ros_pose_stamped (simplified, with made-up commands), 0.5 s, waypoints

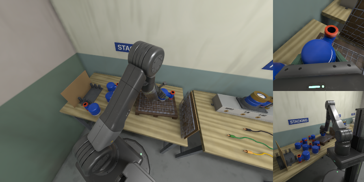R -7 -636 99, -31 -64 -70, -90 44 0, 87. Base. Head -53 49. Camera -124 -66 750, 39 -52 -76, -80 -60 0
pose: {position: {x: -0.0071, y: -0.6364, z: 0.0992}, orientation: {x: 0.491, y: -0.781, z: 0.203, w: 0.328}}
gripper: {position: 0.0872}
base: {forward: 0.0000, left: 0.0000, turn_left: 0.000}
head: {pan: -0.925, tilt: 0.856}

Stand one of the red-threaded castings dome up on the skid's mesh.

pose: {position: {x: -0.0078, y: -0.6361, z: 0.0967}, orientation: {x: 0.491, y: -0.781, z: 0.203, w: 0.328}}
gripper: {position: 0.1012}
base: {forward: 0.0000, left: 0.0001, turn_left: 0.000}
